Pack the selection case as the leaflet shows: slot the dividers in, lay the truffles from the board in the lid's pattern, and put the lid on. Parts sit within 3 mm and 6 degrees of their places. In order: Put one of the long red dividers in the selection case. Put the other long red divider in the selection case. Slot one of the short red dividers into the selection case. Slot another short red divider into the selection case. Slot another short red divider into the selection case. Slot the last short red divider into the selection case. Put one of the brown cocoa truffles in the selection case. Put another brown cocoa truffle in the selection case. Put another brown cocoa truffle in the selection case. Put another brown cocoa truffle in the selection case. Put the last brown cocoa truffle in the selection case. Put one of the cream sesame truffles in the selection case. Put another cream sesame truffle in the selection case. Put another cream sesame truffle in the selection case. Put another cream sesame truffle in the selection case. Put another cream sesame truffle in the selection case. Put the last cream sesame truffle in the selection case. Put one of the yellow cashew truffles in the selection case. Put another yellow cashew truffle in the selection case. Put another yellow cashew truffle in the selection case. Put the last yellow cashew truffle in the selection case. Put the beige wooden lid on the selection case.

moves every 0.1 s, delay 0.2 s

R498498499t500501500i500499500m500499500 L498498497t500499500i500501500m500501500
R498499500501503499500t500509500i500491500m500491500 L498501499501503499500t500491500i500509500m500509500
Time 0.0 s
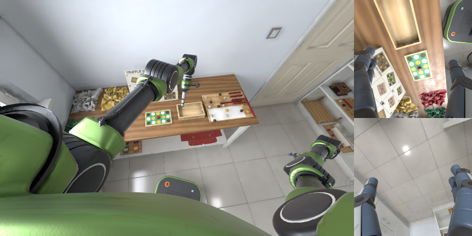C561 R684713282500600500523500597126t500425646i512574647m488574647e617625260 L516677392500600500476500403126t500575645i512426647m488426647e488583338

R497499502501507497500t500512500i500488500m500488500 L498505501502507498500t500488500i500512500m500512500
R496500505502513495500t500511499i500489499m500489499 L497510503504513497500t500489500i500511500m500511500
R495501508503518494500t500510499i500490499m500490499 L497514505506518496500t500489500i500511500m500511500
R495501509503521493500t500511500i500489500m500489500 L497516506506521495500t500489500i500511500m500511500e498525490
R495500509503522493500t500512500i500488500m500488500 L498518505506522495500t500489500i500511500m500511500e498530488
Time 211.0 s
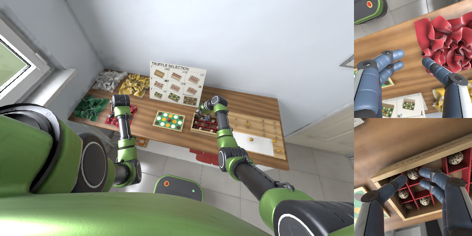C561 R550711370503600499587497451023t500480645i512520647m488519647e561640277 L417689359500600500419500559032t500525645i512476646m488476647e449653265

R517475492500501500500
R532474484500502500500t500497500
R547481476500503500500m500502500
R556490471500503500500
R561496469500504501500
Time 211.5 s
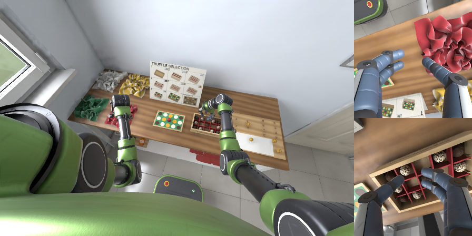C561 R557704367503600499587497450031t500475645i512523647m488523647e562642273 L418689359500600500419500559032t500525645i512476646m488476647e449653265

R562499469500504501500
R562500469500504500500
R563500469500504500500
R563499469500504500500
R563499468500504500500
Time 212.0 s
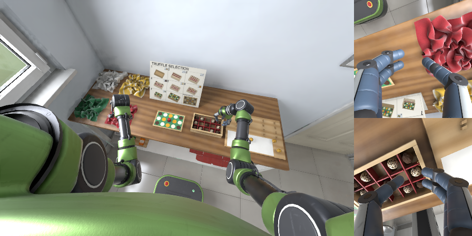C561 R582703355502600499584498446031t500475645i512524647m488524647e569646264 L417689359500600500419500559032t500525645i512476646m488476647e449653266

R562499468500504500500
R563499469500504500500
R562500469499504500500
R562500469499504500500
R562499469500504500500
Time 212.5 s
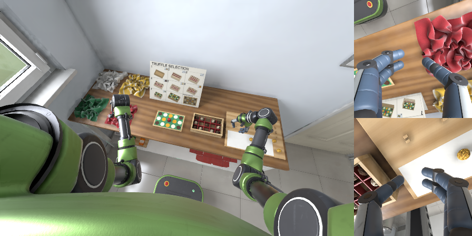C561 R606702343501600500581499441031t500475645i512524647m488524647e576647258 L417689359500600500419500559032t500525645i512476646m488476647e449653266

R562499468500504500500
R563499468500504500500
R563499469500504500500
R562499469500504500500
R562499469500504499500
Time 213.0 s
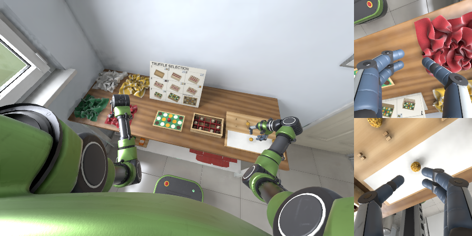C561 R635703329500600500577500436031t500475645i512524647m488524647e586645257 L417689359500600500419500559032t500525645i512476646m488476647e449653266

R562499469500504499500
R562500469500504499500
R560502470500504500500
R555505472500504500500
R540511479
